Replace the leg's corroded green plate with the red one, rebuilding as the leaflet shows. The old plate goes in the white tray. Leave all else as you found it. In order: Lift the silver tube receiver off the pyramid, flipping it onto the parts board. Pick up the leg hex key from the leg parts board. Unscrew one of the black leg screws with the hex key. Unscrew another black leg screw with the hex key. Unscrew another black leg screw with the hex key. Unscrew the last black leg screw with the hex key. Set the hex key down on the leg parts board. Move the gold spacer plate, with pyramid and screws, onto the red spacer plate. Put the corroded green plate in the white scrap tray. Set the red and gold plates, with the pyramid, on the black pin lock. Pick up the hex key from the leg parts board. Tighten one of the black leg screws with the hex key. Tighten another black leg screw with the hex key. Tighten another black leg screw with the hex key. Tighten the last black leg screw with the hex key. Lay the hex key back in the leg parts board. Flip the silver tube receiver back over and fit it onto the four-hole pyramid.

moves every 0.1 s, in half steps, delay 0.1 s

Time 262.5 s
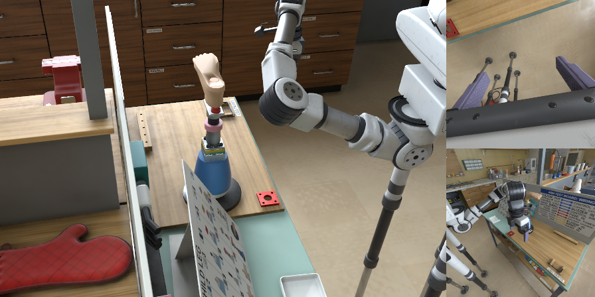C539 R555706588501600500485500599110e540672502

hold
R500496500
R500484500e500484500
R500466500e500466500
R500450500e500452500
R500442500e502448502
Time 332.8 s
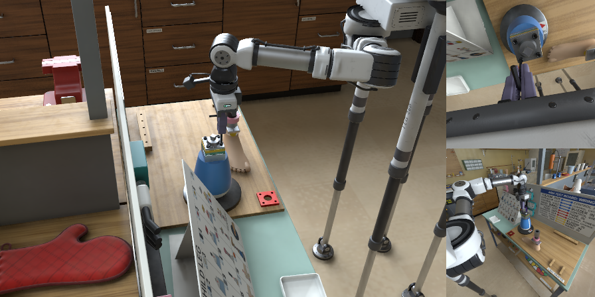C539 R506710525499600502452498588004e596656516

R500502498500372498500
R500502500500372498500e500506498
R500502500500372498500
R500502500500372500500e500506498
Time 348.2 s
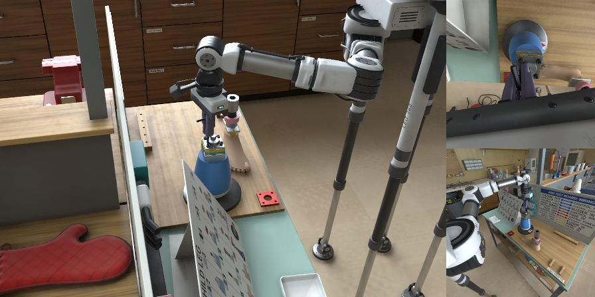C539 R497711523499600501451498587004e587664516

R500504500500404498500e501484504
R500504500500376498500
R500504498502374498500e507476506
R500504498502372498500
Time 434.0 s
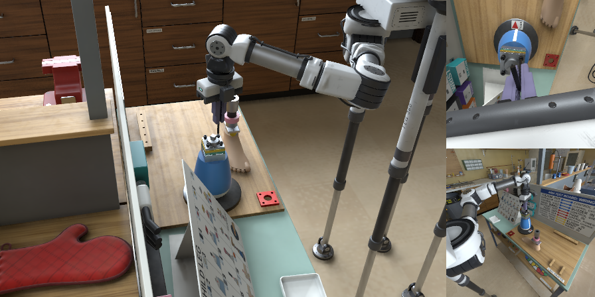C539 R504708534499600502598500520004e591669514

R502498500498628502500e502494500
R502500500500626502500
R500502500500626502500e498504500
R500504500500626500500e502488502
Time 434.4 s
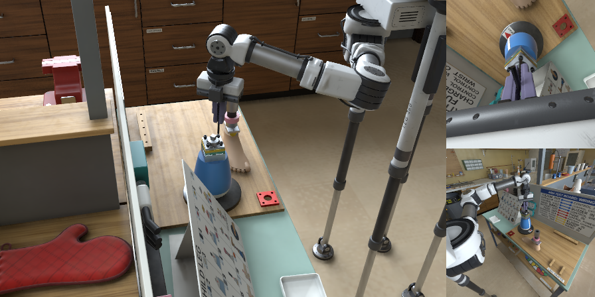C539 R504709534499600502585502447004e591669514

R500502500498620500500
R500504500500586502500e500508498
R500508500500546502500
R500510500500516500500
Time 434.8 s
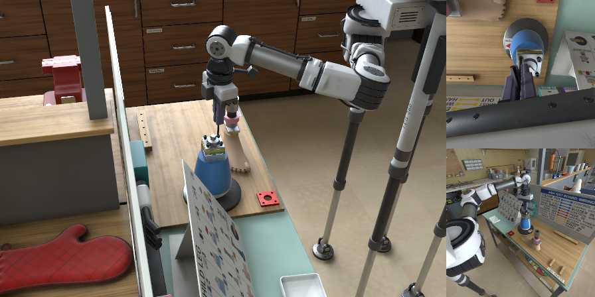C539 R504709534499600502539502408004e591669514

R502510500500506500500
R500508500
hold
hold
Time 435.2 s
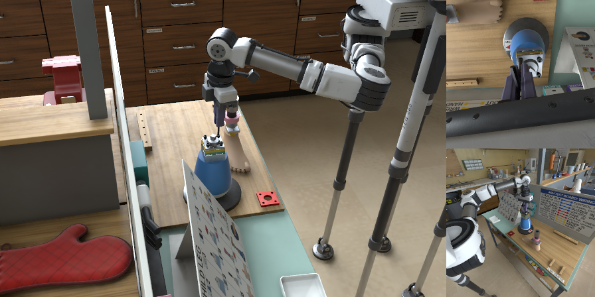C539 R505710534499600501536502407004e592670513

R500504500500450498500
R500504500500400498500e502486502
R498504500502372498500e503474505
R498504500502372498500
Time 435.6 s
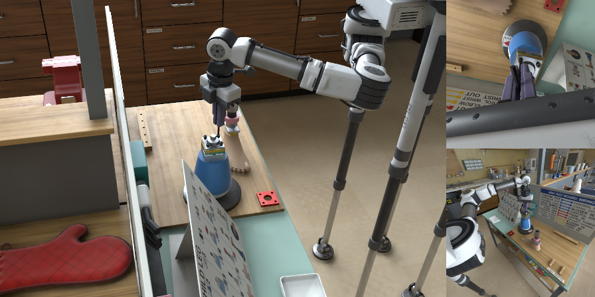C539 R504710534499600502584502447004e592667514

R498504500502370498500e505476505
R500502500500370498500
R500502500500370498500e505470507
R500502500500370498500
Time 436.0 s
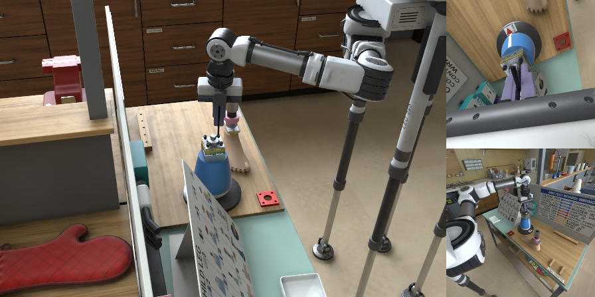C539 R504710534499600502598500521004e593662515

R498502500500370498500e504466509
R498502500500372498500
R498502500500372498500
R500502500500372500500e502496500
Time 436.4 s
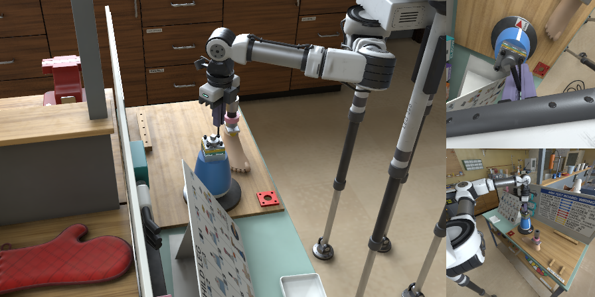C539 R504710534500600502546499589004e593657517

R500502500500372500500
R500502500502372500500e500504498
R498502498502372498500
R500502498502372498500
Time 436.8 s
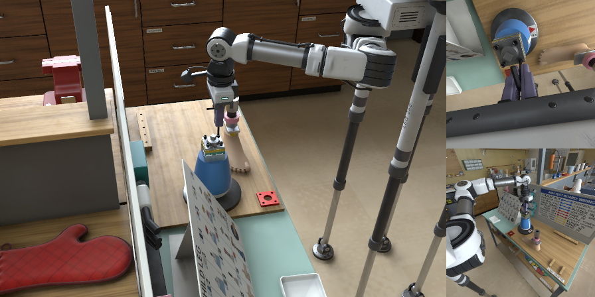C539 R504710534500600502450498587004e594657517

R500502500502372498500e502504498
R500502500500372500500
R500502500500372498500e498508498
R500502500502372498500
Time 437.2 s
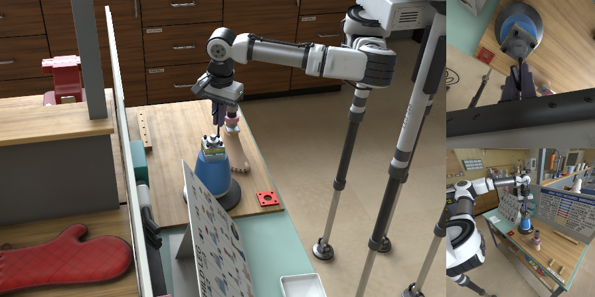C539 R504710534500600501401499517004e594656517

R500502500502372498500
R500502500502372500500e500504498
R500502500500372498500
R500500500500380498500
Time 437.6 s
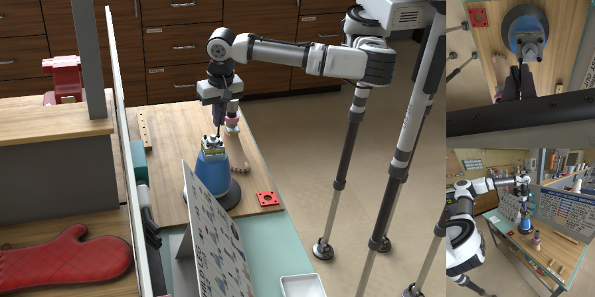C539 R504710534500600502424501435004e594656517

R500492500500422500500
R500484500500476500500
R500484500500542502500e500502500
R498494500500592502500e497520493
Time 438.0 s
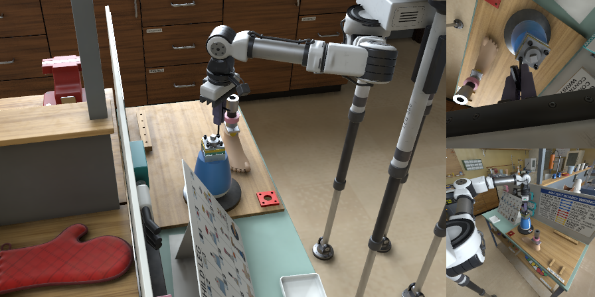C539 R505708534499600501427500432004e594654517

R498500500500620502500
R500500500498626500500e492534490
R500500500498626500500e493524494
R500500500498626500500e497512497
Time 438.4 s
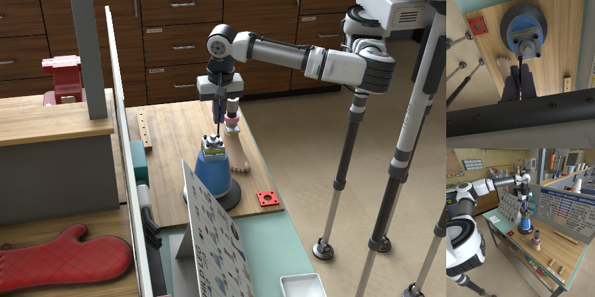C539 R504708534499600501400499500004e593660516

R500500500500626500500e497514497
R500500500500626502500
R498500500500626502500e495524495
R500500502498626502500
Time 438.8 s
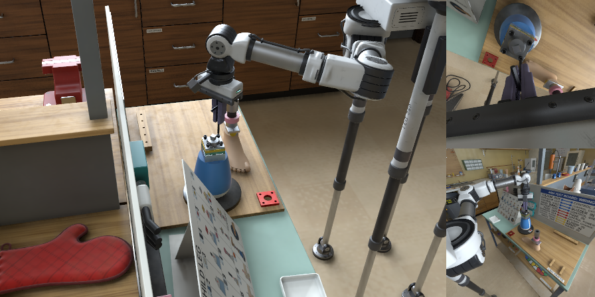C539 R504708534499600502436498577004e592664515

R500500502498626500500
R500502500498626500500e493526496
R500500500500626500500e498514498
R500500500500626502500e504490501
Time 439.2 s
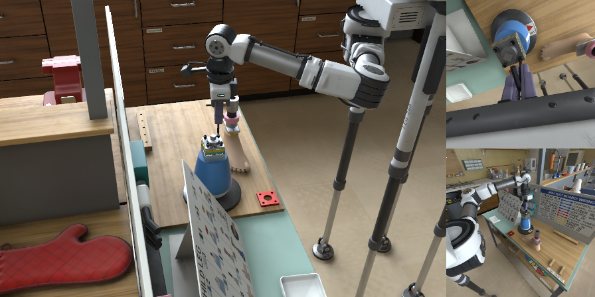C539 R504708534500600502528498596004e591669514

R500500502500626502500e504490501
R500500500498626502500
R500502500500628502500e502506498
R500500500500628502500e504490501
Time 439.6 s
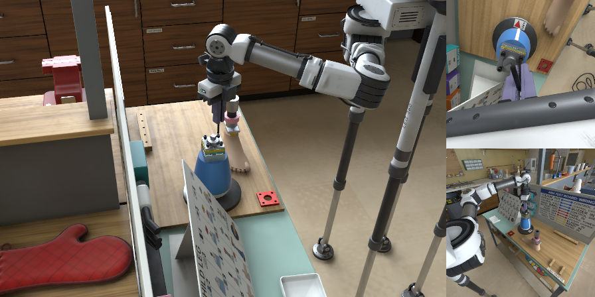C539 R504708534499600502592500540004e591669514

R502498500498626502500
R502500500498626502500e498514498
R500502500500626500500e502498500
R500500498500626500500e502486502
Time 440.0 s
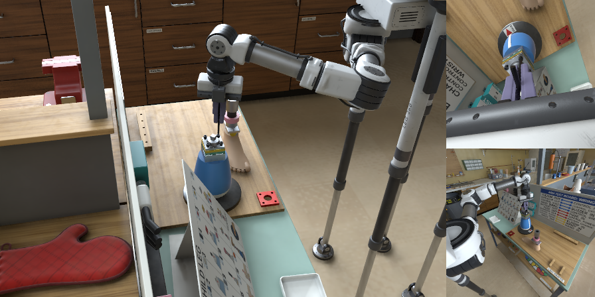C539 R504709534499600502594501466004e591669514

R500500500500626502500
R500504500500620502500e497518497
R500506500500586502500
R500506500500546500500
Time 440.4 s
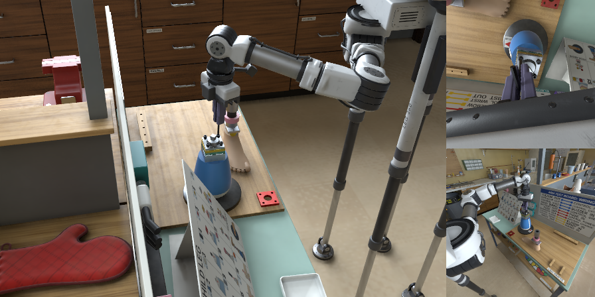C539 R504709534499600502543502410004e591670514

R500508500500518500500
R500510500
R500508500
hold
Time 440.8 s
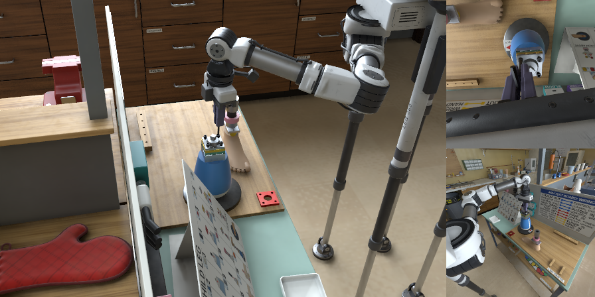C539 R505710534499600502536502407004e591671513

R500504500
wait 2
R500504500500450500500e504490501
R500504500500402498500
R500504500500374498500e505476503
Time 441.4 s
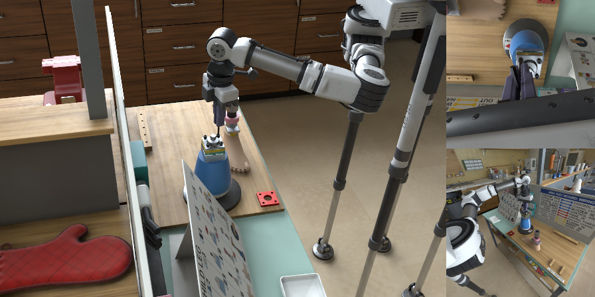C539 R505710534499600501562502422004e591670514

R498504500502372498500
R500504500502370498500e505472505
R500504500502370498500
R500504500500370498500e505468507
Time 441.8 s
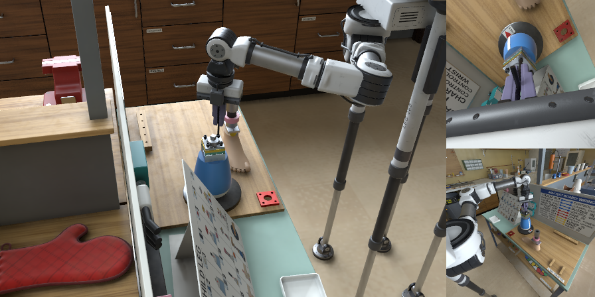C539 R504710534499600502600501498004e592665514

R498504500500370498500
R498502500500370498500e500470508
R498502500502370498500e502470509
R500502500500370498500
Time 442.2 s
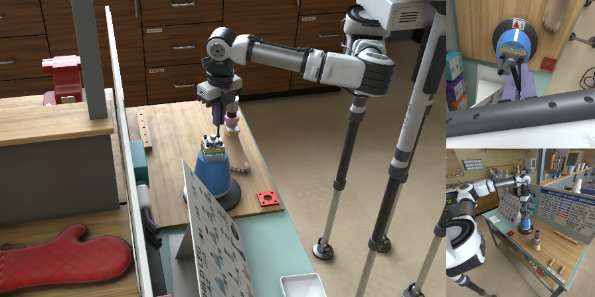C539 R504710534500600502564499576004e593659516

R500502500500372500500
R500502500500372500500e500494502
R500502498502372500500
R500502498502372498500e498502500
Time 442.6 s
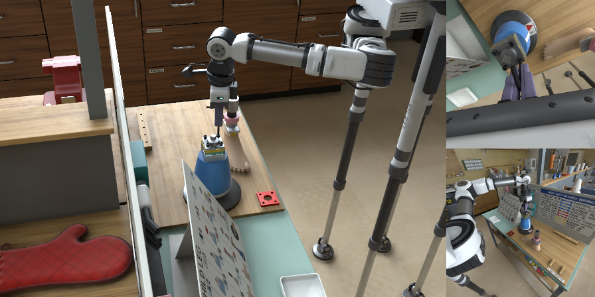C539 R504710534499600501471498596004e594656517

R500502498502372498500
R500502500502372498500
R500502500500372498500e498502500
R500502500500372498500
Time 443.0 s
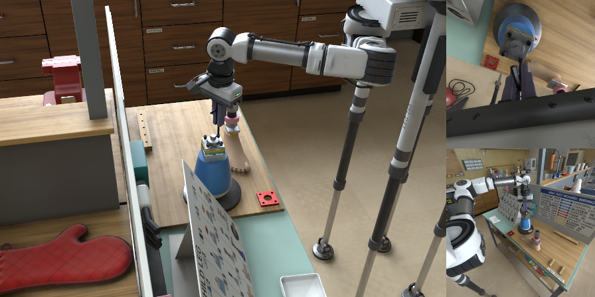C539 R504710534500600501408499538004e594655517

R500502500502372498500e499514496
R500502498502372500500
R500502500502372500500
R500502500500372498500e502496500
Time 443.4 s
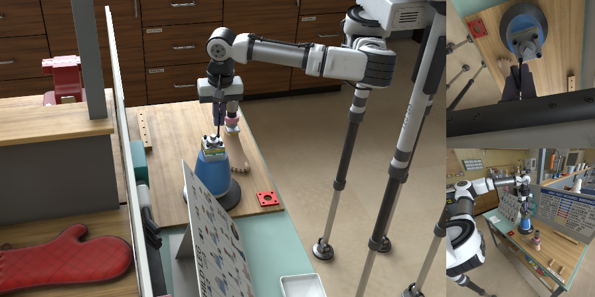C539 R505710534499600502412500453004e594655517

R500502500500380498500
R500494500500420498500
R500486500500474500500
R500484500500542502500
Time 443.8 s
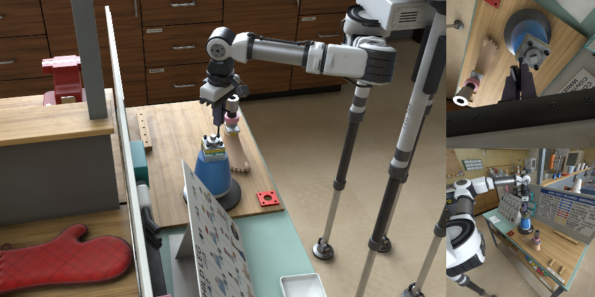C539 R504709534500600501439501421004e594654517

R500492500500594502500
R500498500500620500500
R498500500498626500500e489528494
R498500500498626502500e497512497
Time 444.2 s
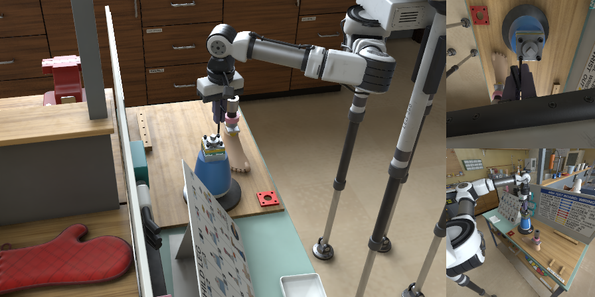C539 R504708534500600501400500490004e593660515

R500500500498626502500e498510498
R500500500500626502500
R500502500500626500500e493526494
R498502500500626500500
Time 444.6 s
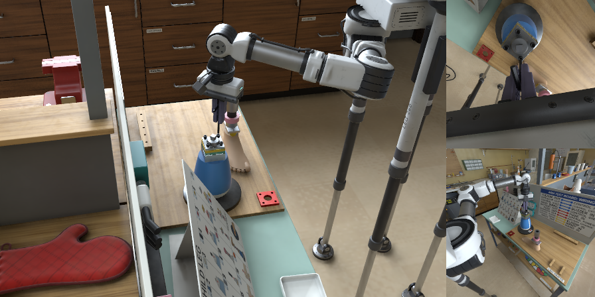C539 R504708534499600502421498561004e592664515

R500500500498626502500e493522496
R500500500498626502500
R500498502498626502500e496508499
R500500502498626500500e502490502
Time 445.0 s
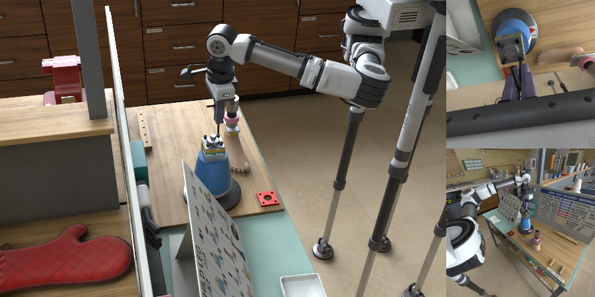C539 R504708534499600501507499600004e591669514

R500500500498626500500e502488502
R502500500500626500500
R500500500500626502500e502502498
R500502500500626502500e504492501
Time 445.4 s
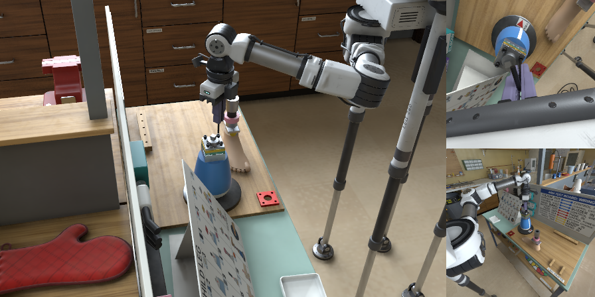C539 R504708534500600502574499568004e591668514

R500498500500626502500e502496500
R502500500500626502500
R500500500500626502500e502496500
R500502500498628502500e502486502
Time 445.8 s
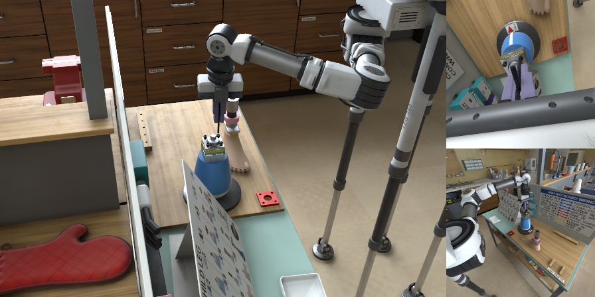C539 R504708534499600502597501477004e591669514

R500498500498626502500
R500502500500626502500e497514497
R500504498500620500500e504492501
R500504500498586500500
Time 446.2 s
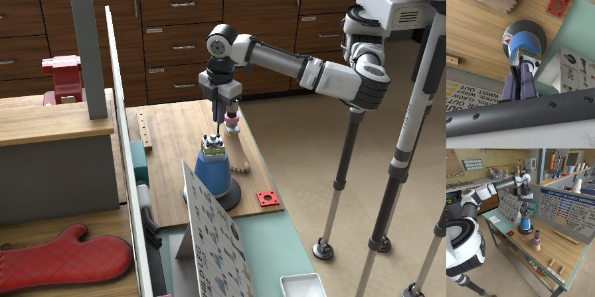C539 R504708534499600502555502416004e591668514

R502504500498546500500
R500510500500518500500
R500512498e504502499
R500510500
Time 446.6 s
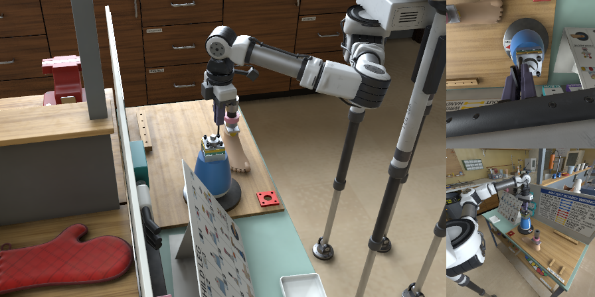C539 R504710534500600502536502407004e591668514

hold
R500504500500500500500
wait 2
R500504500500450500500
R500504500500402500500e503482503
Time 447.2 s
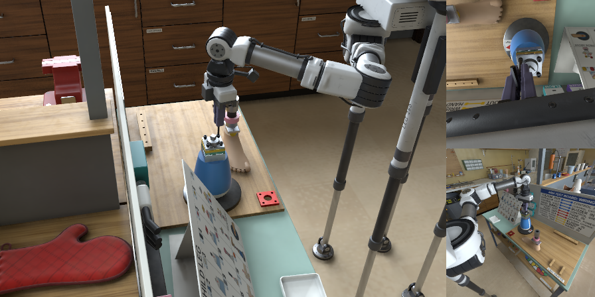C539 R505710534499600501544501410004e592668514

R500504500502372498500
R498504500502370498500e503470507
R498502500502370498500
R498502500500370498500e502468509
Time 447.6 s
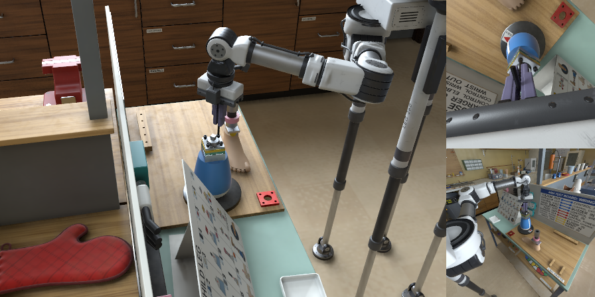C539 R504710534499600502594501466004e593662515

R500502500500370498500e504468509
R500502500500372498500e504464511
R500502500500372500500
R500502500500372498500e500494502
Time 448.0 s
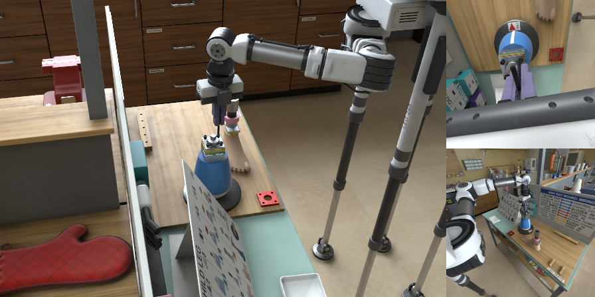C539 R504710534499600502579500561004e594656517

R498502500500372498500
R498502500502372498500e497510497
R500502500500372500500
R500502500500372500500
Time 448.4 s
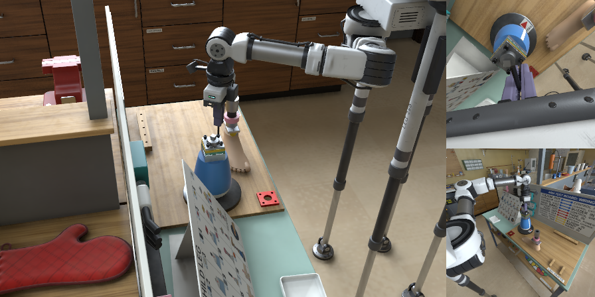C539 R504710534499600502514499599004e593657517

R500502498502372498500e500504498
R500502498502372498500
R500502498502372498500e498508498
R500502500500370498500
